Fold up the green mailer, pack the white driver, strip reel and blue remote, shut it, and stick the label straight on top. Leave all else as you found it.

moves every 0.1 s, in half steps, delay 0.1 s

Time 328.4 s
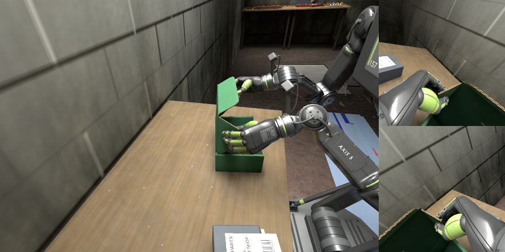C534 R533595444419542459455500589004t518534623i524554627m504552625r488561621l473550609e643612468 L524594379435543563570500571003t517464623i521445626m504447628r488445621l472450609e617612320

R527500538500472500500t499479501i500524499m500519500r500518501l500523500 L521498459501524502500t499523501i499481500m500474498r500479501l500472500
R532498533500476500500t498484501i499520499r500513501l500524500 L523498462500520500500t499517501i500481499m500482498e517462413
R533500527500480500500t498492501i497512499m500513501l500516500 L524498469500518500500t499509501i500488500m500489499l502486500
R528498521500484500500i497503499r500501500l500509499 L519498476502514499500m500498499l501494500
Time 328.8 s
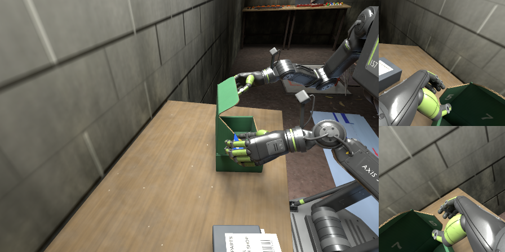C534 R539595451428542445439500579039t517518624i524575626m504570625r488577622l472570610e652603489 L528594371446543573580501560040t516482624i521428626m504425626r488427622l471427609e620606300

R516498512500490500500t499501500i498500499 L510500485502508499500i500499500r499499500
R506498506 L505498493500504500500
Ri500499500
R502500499
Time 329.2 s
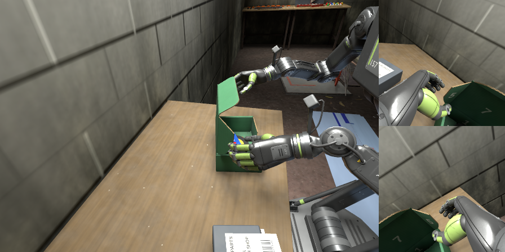C534 R543595454433542439433500574045t515517625i521577625m504576626r488578622l472579609e657597496 L530594368452542577585500553044t515483624i521423625m504423625r487423622l472421609e623601291

hold
hold
R484496504505474502500 L483496498494524501500
R465494508510450501500 L469492497490546503500
R465490515510454501500 L466492491492544502500
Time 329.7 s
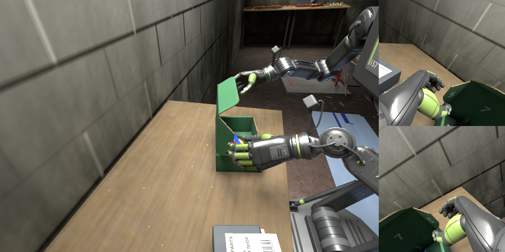C534 R542595453438543434427499568044t515517625i521576626m504576626r488578622l472579609e655594500 L530594368457544579588501547044t515483624i521424625m504423625r487423622l472421609e620597287

R473492513507464501500 L473494492494536501500
R480494509507468501500 L480492493494532501500
R482492510507472501500 L483490493495528503500
R485492510505478502500e462434523 L485492494495524503500
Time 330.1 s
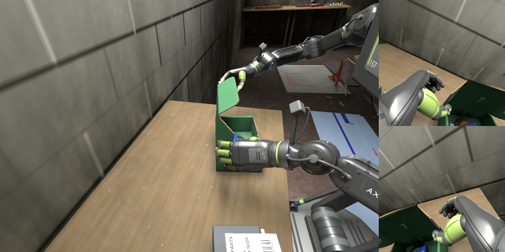C534 R536594455460547421410495543044t515517625i521576626m504576626r488578622l472579609e645572515 L524593368482548586598504519044t515483624i521423625m504423625r487423622l472421609e608578275

R487494509505482502500e472460511 L489494497496520500500
R486494508504484500500 L489494497496518500500
R488494507504482500500 L489494497496518502500e468446495
R489496504504482500500 L489496497496516502500e471454497
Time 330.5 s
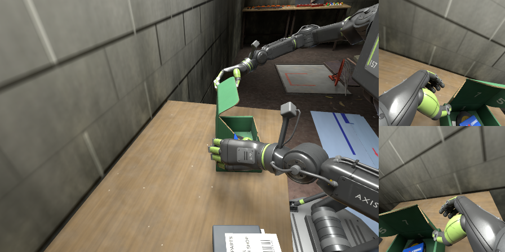C534 R532593457472550418404494528044t515517625i521576626m504576626r488578622l472579609e638562519 L521592368495551586600506502044t515483624i521423625m504423625r487423622l472421609e601566271

R488494502503480501500 L488494495496516500500e477474504
R485494501504476503500e471538477 L486496499496522500500
R483494502505472502500e462536473 L484494500495528503500
R481496503507472501500 L485492501495530503500e478538530
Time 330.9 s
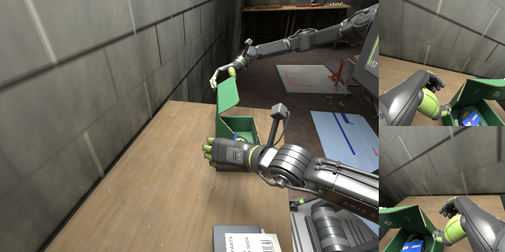C534 R530593457486552416401493512044t515517625i521576626m504576626r488578622l472579609e633567515 L518592367507554584599506488044t515483624i521423625m504423625r487423622l472421609e595560272

R477492504507468501500 L483492502494532501500
R471492502510460501500 L480492504494536501500
R469492497510456501500 L477490512495538503500
R475490484507464501500 L488492527495530503500
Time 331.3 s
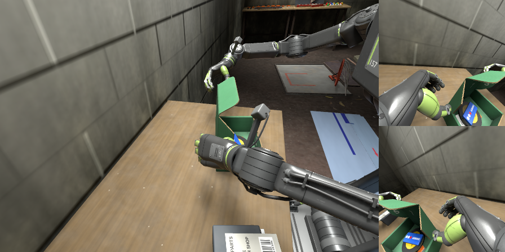C534 R525592458507557418401493486044t515517625i521576626m504576626r488578622l472579609e620571508 L514591367526557578593507464044t515483624i521423625m504423625r487423622l472421609e589567280

R486494471505476502500 L498494538496518502500
R499496460503488501500 L510498543498508501500
R507498455 L517498543498502501500
R512498455 L522498540
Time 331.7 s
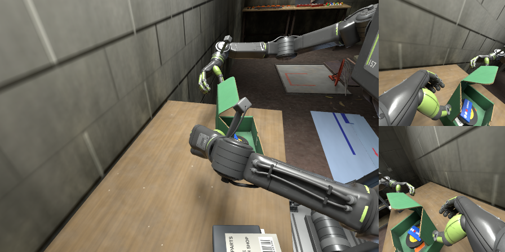C534 R521591453523559423406493467044t515517625i521576626m504576626r488578622l472579609e608569501 L513590374537559571586507449044t515483624i521423625m504423625r487423622l472421609e581569288

R514500458501500502500 L520498537
R516500462 L519500535
R517500464501500502500 L521502534500500504500
R520502466500500509500 L527504529500500513500
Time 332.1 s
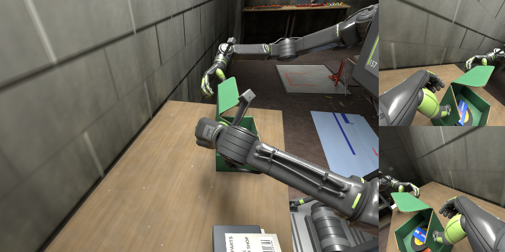C534 R524591443523560423406493466045t515517624i521576626m504576626r488578622l472579609e609571500 L517591382537560571586507449045t515483624i521423625m504423625r487423622l472421609e580570290

R525504470502500520500e526514513 L533506523503500521500e516506487
R534508479501502531500e542520518 L539510513504500532500
R542514486502502538500 L544514506504500541500
R544516492502500542500 L544516501503500544500
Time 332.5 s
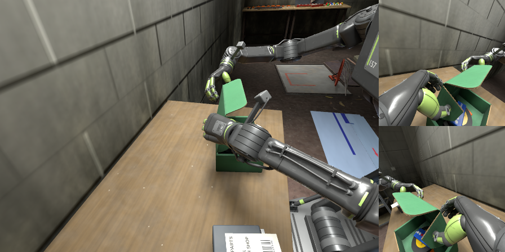C534 R528593437514564424408480466045t514516624i521576626m504576626r488578622l472579609e615574503 L523592387527564572583521449045t514483624i521423625m504423625r487423622l472421609e584571286

R543522495504500545500t502501500 L543522499503500544500
R541526496503500546500 L540526499503500544500
R539530497503500544500 L538530500503502544500t502499500
R535532497505500543500t501502500 L536532499502504542500
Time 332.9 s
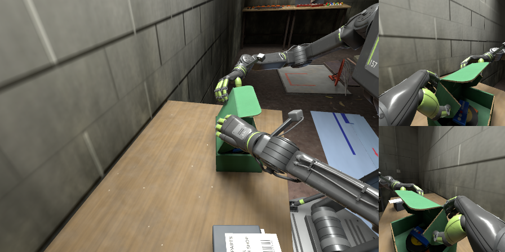C534 R535597436495567426418456465045t515516624i521577626m504576626r488578622l472579609e629582505 L530596387508567574574546450045t514483624i521423625m504423625r487423622l472421609e594576281

R530530500507496542500 L529532495499504539500
R523526505513490536500 L522526490492510536500i500502500
R517522511518488529500e514512492 L516522487487514530500i500503500
R513518516522484524500e502498504 L511518483480516527500
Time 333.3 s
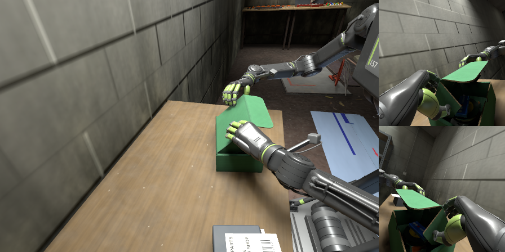C534 R542604436474567430439433458045t516517624i521578626m504576626r488578622l472579609e639591500 L537603385488567573552567447046t515483624i521421625m504423625r487423622l472421609e606588283

R512516518525482521500i499497499 L509516479478516523500i500505500
R513518516523486517500t499500500 L510518481481514519500t500499500
R516522509516492512500t499499500 L514522488487510514500t499500500i500506500
R519528506508496507500i500498500 L516528491493506508500i500506499
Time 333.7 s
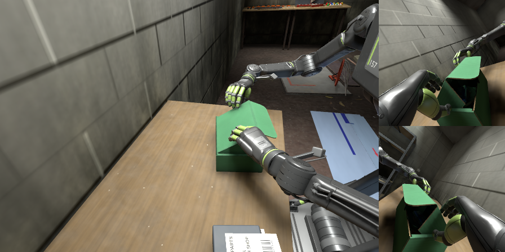C534 R545608440470574439456433440044t516518624i521577625m504576626r488578622l472579609e639591501 L538607381482574565533567433046t516483624i521421626m504423625r487423622l472421609e608588282

R517526502504498503500 L516528496i500506499
R511516499 L511518499i500506499
R501500502 L503500496
R492480511500500496500 L492480489497500495500
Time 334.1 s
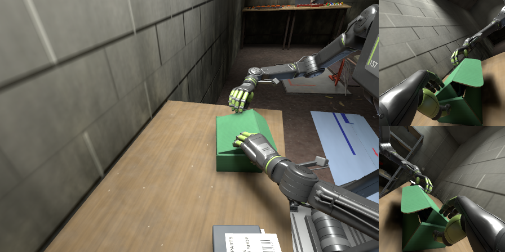C534 R548614441469575442459434437044t515517624i520576625m504576626r488578622l472579609e642592501 L541613380481575563529566430044t515483624i521423625m504423625r487423622l472421609e611590283

R486464521499500489500 L481464478499500489500
R483460536495502482500i501501500 L477458467502496483500
R483462548492506477500 L476462456505494477500
R486464558487508473500i500501500 L477464444509492470500i500499500e494466476
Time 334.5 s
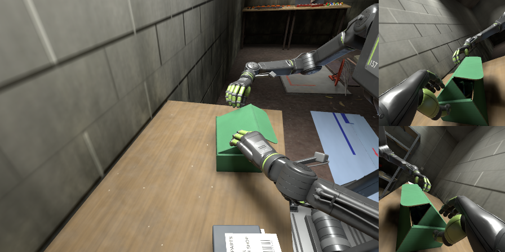C534 R545608446475576440453437438044t515517624i521575625m504576626r488578622l472579609e639588503 L538607376486577563535563430043t515483624i521427625m504423625r487423622l472421609e608585280

R489470559485508472500 L478470444511490469500i500497500e497468479
R493480542489506479500 L486480458507492480500i500496500
R498490522494504489500 L495490478503496489500
R502496508498502496500 L501496493
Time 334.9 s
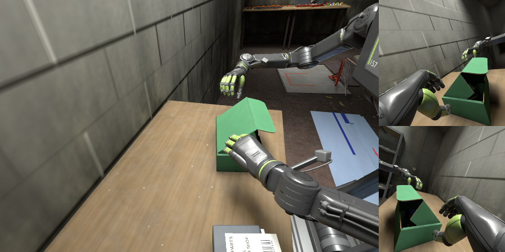C534 R543602457486574434438441447044t515517624i521576625m504576626r488578622l472579609e636583507 L533601365498574567551559437044t515483624i521425625m504423625r487423622l472421609e607579276

hold
R502498499 L500498500500500500500
L500498500
hold
